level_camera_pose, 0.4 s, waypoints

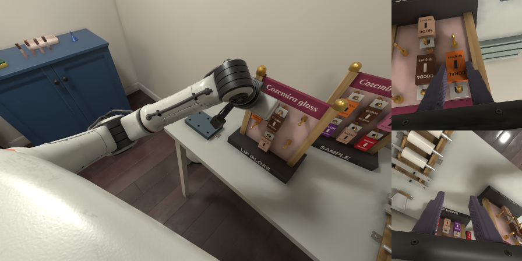R 413 244 83, 9 97 24, -94 0 34, 46. L 198 363 398, 50 71 49, -69 0 72, 33. Base. Head 28 49. Camera 557, 0 75 66, 100 0 0
R603561271509597524406500534046 L549591350550571549431500572033 B500500500 E500500

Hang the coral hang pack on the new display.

L550591350550571549431500572032
